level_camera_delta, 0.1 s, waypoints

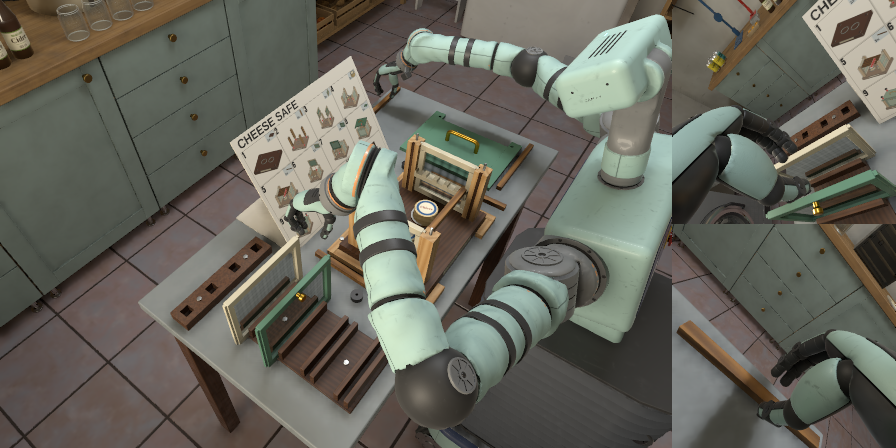R 147 863 1269, 1 100 -2, -80 2 59, 26, tips 12 20 105, 20 58 105, 6 59 105. L -42 639 538, 0 100 0, 93 0 -35, 26, tips 12 -20 105, 20 -59 106, 6 -58 105. Base. Camera 917, 0 76 65, 100 0 0

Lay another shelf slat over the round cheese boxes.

R490513510502498501499t500500500i499500500 L501500499500501500501t500501500i500500500m500500500 B501501500
